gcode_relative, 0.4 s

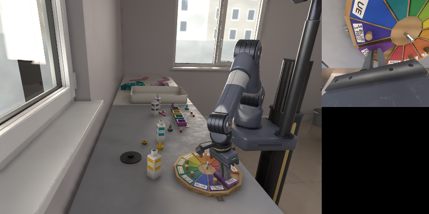R 349 394 45, -23 0 -97, 28 -96 -7, 14. Base. Camera 678 1009 531, -11 -94 -32, -99 10 3

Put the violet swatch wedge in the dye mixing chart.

G91 G1 X1.7 Y4.0 Z-1.9 A-0.1 B0.0 C3.0 S0.0
